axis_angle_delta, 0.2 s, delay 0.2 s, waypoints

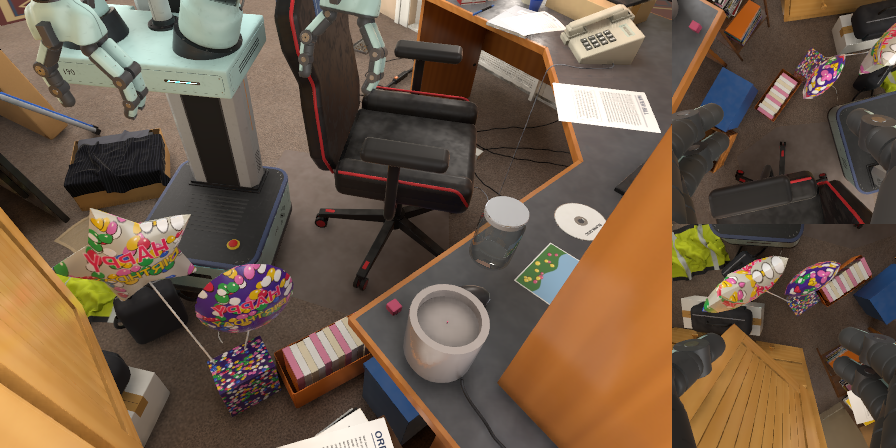R 504 160 348, 0 0 -100, 0 100 0, 105, tips 0 -67 177, 15 61 178, -15 61 178. L 302 550 319, 35 -11 -93, -21 -98 4, 115, tips 0 71 178, 15 -66 179, -15 -66 179. Camera 1096 691 780, -65 -12 -75, -18 98 -1

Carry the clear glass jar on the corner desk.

right position: -0.6 3.5 -0.5; rotation: 0.88 -0.14 0.46 0.2; gripper: 9.7; thumb: 0.0 0.2 0.0; index: 0.0 -0.3 0.0; middle: 0.0 -0.3 0.0
left position: -0.6 3.0 -3.0; rotation: -0.11 -0.89 -0.44 8.5; gripper: 11.0; thumb: 0.0 -0.2 -0.1; index: 0.0 -0.1 0.0; middle: 0.0 -0.1 0.0
